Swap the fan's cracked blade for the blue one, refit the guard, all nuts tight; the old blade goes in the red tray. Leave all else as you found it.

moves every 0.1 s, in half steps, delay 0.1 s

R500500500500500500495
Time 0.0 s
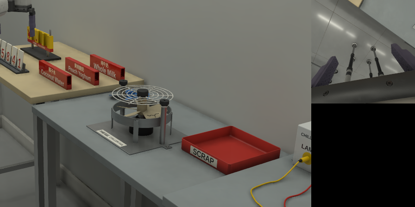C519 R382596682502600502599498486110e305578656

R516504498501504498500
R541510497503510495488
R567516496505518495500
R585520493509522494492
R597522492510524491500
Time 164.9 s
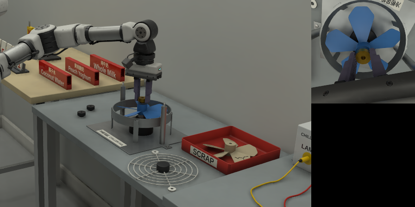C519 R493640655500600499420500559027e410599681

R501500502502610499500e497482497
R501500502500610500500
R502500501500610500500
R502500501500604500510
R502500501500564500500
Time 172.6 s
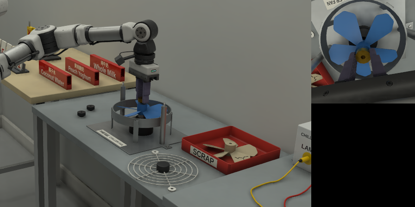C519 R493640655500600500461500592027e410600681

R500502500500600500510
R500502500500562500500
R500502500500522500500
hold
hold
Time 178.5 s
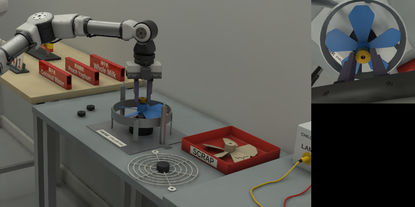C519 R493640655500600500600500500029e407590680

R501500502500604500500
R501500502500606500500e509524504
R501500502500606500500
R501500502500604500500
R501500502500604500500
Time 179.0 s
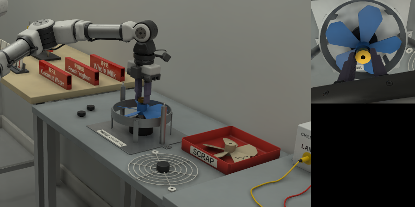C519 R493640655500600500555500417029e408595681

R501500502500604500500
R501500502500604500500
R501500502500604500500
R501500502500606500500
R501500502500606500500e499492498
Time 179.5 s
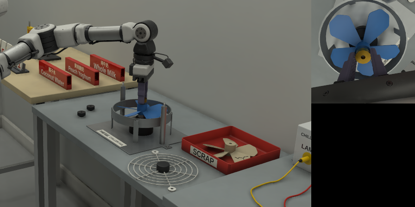C519 R493640655500600500462500408029e409599681

R501500502500604500500
R501500502500604500500
R501502502500604500500
R501500502500604500500e504500499
R501500502500604500500e496486499
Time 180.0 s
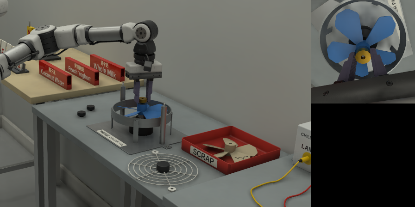C519 R493640655500600500400500491029e409599681

R501500502500604500500
R501500502500606500500
R501500502500606500500
R501500502500604500500
R501500502500604500500e498486499
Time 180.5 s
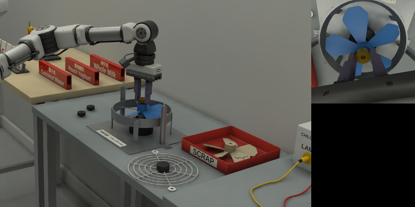C519 R493640655500600500430500571029e410600681

R501500502500604500500
R501500502500604500500
R501500502500598500510
R501500502500562500508
R501500502500522500500
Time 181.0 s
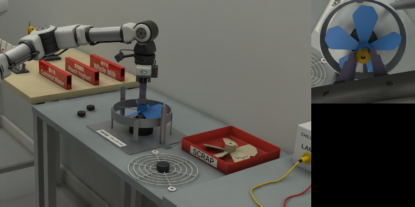C519 R493640655500600500514500599029e410599681

hold
hold
hold
hold
hold
R500500500500454500500
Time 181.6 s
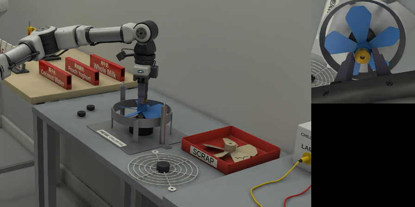C519 R493640655500600500518500598037e410599681

R500500500500408500500
R500500500500392500500
R500500500500390500500e495478497
R500500500500390500500
R500500500500390500500
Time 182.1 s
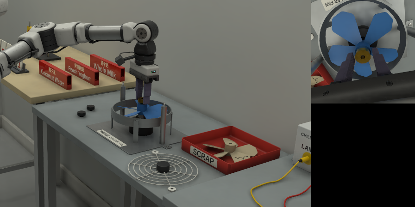C519 R493640655500600500430500572037e409595681

R500500500500390500500
R500500500500390500500
R500500500499390498500
R500498500500390500500
R500498500500390500500
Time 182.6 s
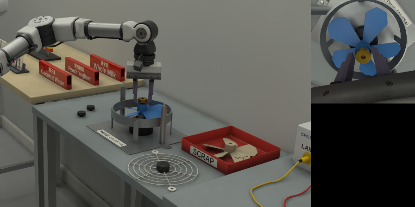C519 R493640655500600500403500477037e408590680

R502500499500390500500
R500500500500390500500
R500500500500390500500e497488497
R500500500500390500500e498500501
R500500500500390500500
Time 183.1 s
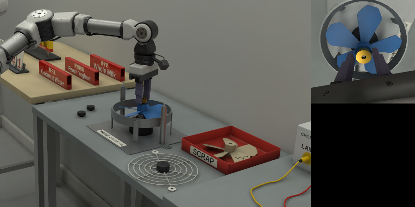C519 R493640655500600500470500405037e407586679

R500500500500390500500e498496499
R500500500502388499500e501506502
R500500500500388500500
R500500500500390500500e501506502
R500500500500390500500
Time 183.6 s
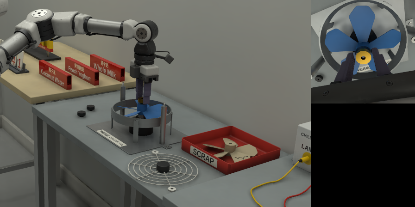C519 R493640655500600500567500426037e407586679

R500500500500390500500e499490496
R500498500500390500500e501504502
R500500500500390500500e501506502
R500502500500390500500
R500500500500390500500e500500500
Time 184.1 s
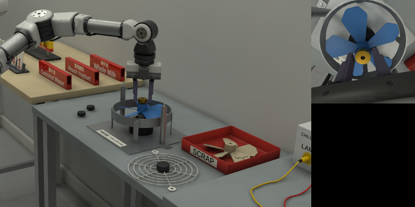C519 R493641655500600500598500520037e407585678

R500498500500390500500e501510504
R501502502500398500500
R500500500500436500500
R499498498500476500500
hold
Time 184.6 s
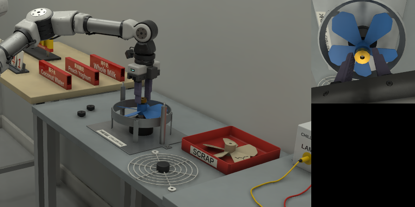C519 R493640655500600500562500579037e407584678

R500502500500500500481
R500500500
hold
hold
hold
hold
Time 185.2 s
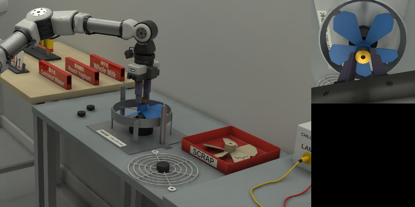C519 R493640655500600500562500579028e407584678

R501500502500508500500
R501500502500544500500
R502500501500582500500
R502502501500600500500
R502502501500604500500
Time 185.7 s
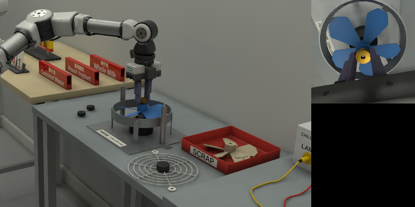C519 R493640655500600500588500548027e407587679

R501502502500606500500
R501502502500606500500
R501502502500604500500
R502502501500604500500
R501502502500604500500
